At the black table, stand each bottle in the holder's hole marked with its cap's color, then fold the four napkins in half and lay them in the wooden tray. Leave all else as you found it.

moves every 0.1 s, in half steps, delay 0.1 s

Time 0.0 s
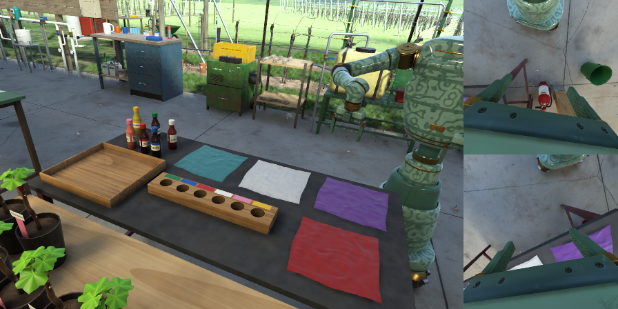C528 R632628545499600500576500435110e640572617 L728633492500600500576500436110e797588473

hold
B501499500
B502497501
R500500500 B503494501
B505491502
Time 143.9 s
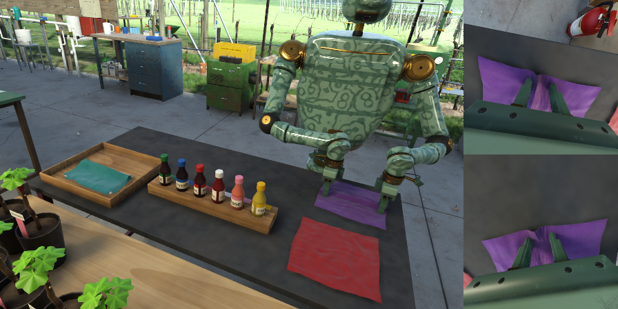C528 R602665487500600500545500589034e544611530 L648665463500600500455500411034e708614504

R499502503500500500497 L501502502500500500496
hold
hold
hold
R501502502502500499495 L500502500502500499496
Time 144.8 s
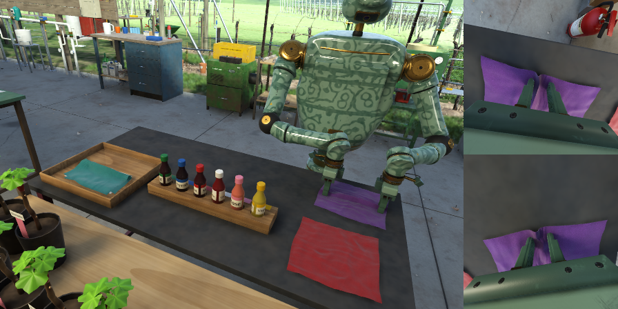C528 R602665487500600500545500589027e544611530 L648665463501600500455500411027e708614504

hold
hold
hold
R499502503502502499495 L501502502500498500495
hold
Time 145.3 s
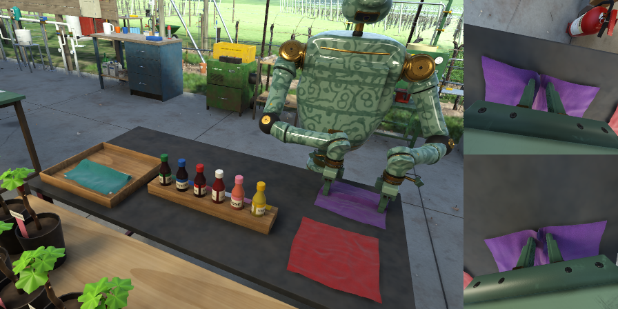C528 R602665487500600499545501590023e544611530 L648665463500600500455500411023e709614504

R498502501500500500500
hold
R499502503500500500496 L501502502502500499496
hold
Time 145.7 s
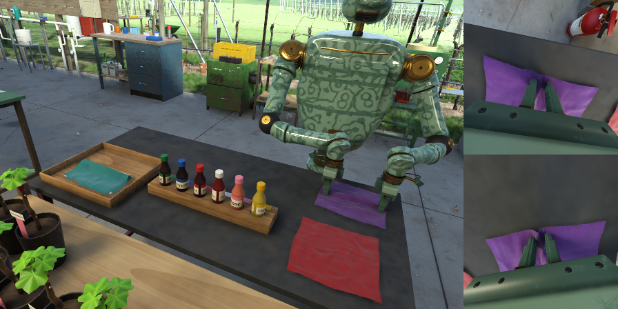C528 R602665487500600499545500589015e544611531 L648665463500600500455500410014e709614504

L500502500
hold
R500502500503500501494 L500502500500500500494
hold
R498502501500500500497 L500502500500500500497
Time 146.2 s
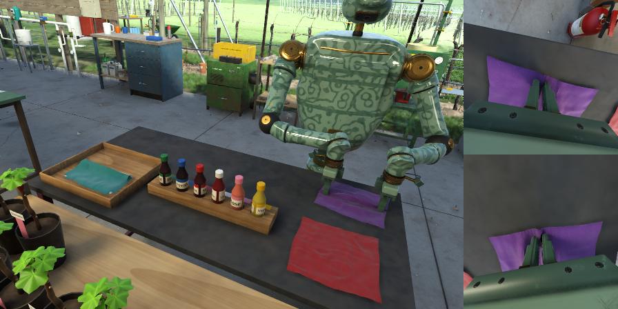C528 R602665487500600500545500589009e544611530 L648665463500600500455500411008e709614504

hold
R499502503500500500497 L500502500500500500497
hold
hold
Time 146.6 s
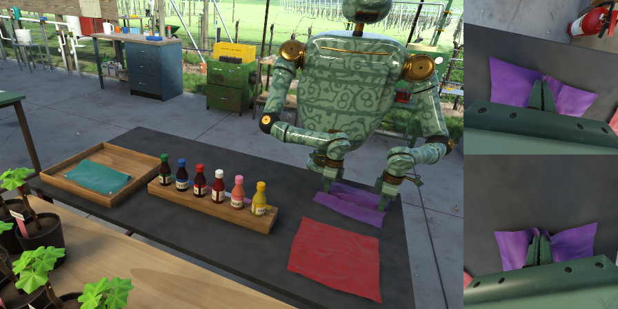C528 R602665487500600499544500590002e544611530 L648665464500600500455500411002e709614504

hold
R498490501 L500490500
R498478501 L500478500
R500470500 L500472500
R500470500e500494496 L500470500
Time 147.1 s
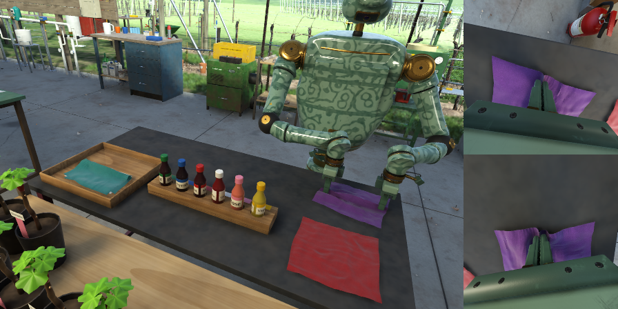C528 R602662487500600500545500590002e543610529 L648662464500600500455500411002e709613503

R500474500 L500472500
R501482502 L500480500
R500490500 L500490500
R500496500
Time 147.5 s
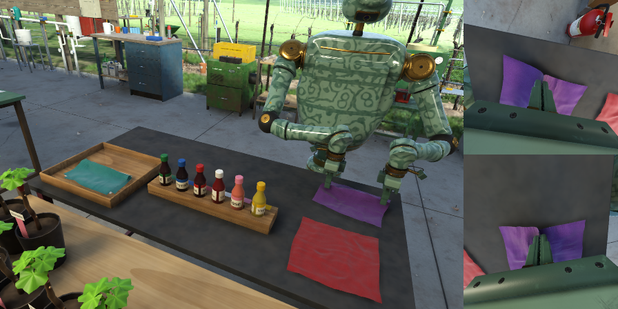C528 R602657487500600500545500590002e543609529 L648657463500600500455500411002e710612501

hold
hold
L499500498500500500528
L497500495500500500540
